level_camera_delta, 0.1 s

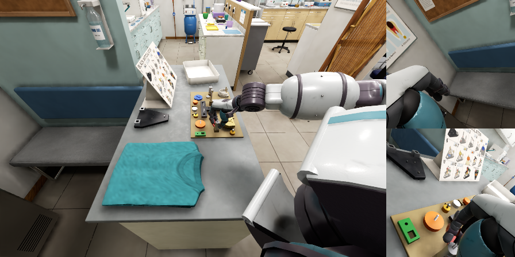R 122 502 535, -3 100 6, -53 -7 84, 23, tips 22 37 153, 33 80 155, 9 80 155. L -562 101 207, 0 100 0, 73 1 -68, 119, tips 22 14 152, 30 -130 154, 6 -130 154. Base. Head -47 45. Camera 568, 0 71 70, 100 0 0

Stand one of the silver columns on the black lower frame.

R500500500500500500491t500505500i500495500m500495500 L500500500 B500500500
